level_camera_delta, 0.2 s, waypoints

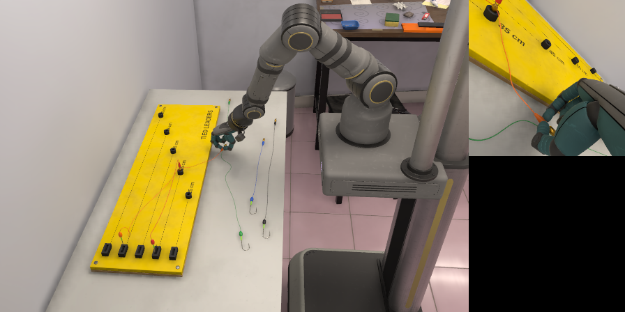R -72 912 1171, 2 100 3, -90 0 44, 0, tips 15 31 90, 16 46 91, 6 37 55. Base. Camera 935, -3 63 78, 100 4 0

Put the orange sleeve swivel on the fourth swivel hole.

R500500500500500500501t501503499i501496498m500500500 B499499500
